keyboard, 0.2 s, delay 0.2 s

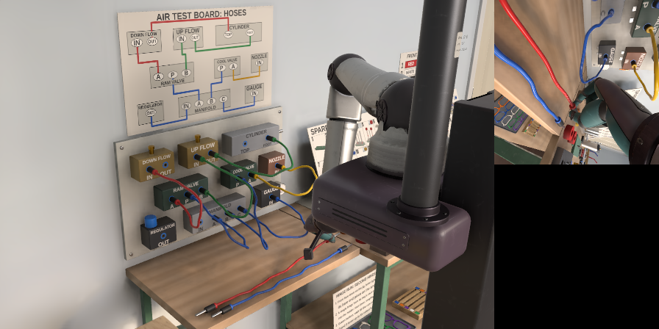R 235 708 1289, 55 69 47, -65 0 76, 3, tips 15 35 124, 16 60 126, 6 45 63, -10 43 56, -22 42 51. Base. Camera 1604, 0 35 94, 100 0 0

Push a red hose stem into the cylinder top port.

> d16 r36 w9 i3 l4 x2
